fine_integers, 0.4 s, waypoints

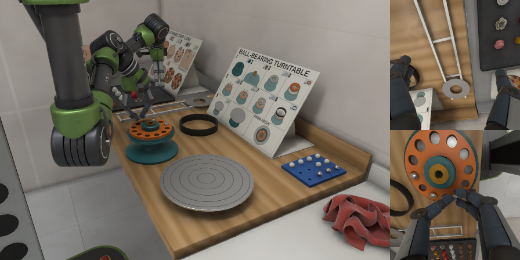R 313 17 119, 0 -1 -100, -99 14 -1, 4, tips 0 -12 145, 12 10 146, -12 8 146. L 533 282 131, 0 -1 -100, 42 91 -1, 126, tips 0 86 139, 12 -85 140, -12 -85 140. Base. Camera -58 -837 522, 51 73 -45, 82 -57 0
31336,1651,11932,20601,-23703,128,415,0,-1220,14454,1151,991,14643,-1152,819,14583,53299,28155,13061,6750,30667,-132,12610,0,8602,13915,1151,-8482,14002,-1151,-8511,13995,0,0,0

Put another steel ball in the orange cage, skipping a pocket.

31195,1897,10394,20700,-23613,21,0,0,-553,14178,1152,227,14356,-1152,440,14414,53305,28134,13066,6750,30669,-121,12610,0,8629,13899,1151,-8538,14007,-1152,-8485,14056,10,0,3
